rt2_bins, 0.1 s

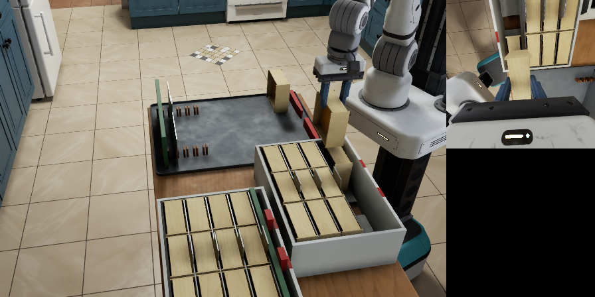R 455 146 248, 1 -1 -100, 93 -37 1, 39. Base. Camera 1212 848 876, -41 -67 -62, -85 53 0

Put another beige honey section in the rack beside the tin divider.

0 133 147 128 128 128 127 178 128 128 128
